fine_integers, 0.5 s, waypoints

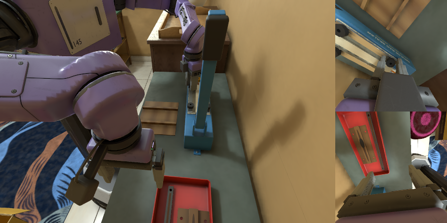R 481 -328 196, 0 0 -100, -96 -29 0, 94. L 448 158 101, 0 0 -100, -69 72 0, 32. Base. Camera 624 -451 524, -32 67 -67, 92 40 -4
48144,-32767,19598,25221,-18708,-11,9400,44811,15846,10108,-11669,29134,4,3195,0,0,0

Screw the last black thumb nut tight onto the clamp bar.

48164,-32779,19598,25218,-18707,-13,9400,44854,15794,10157,-25926,17657,23,3194,4,0,-4
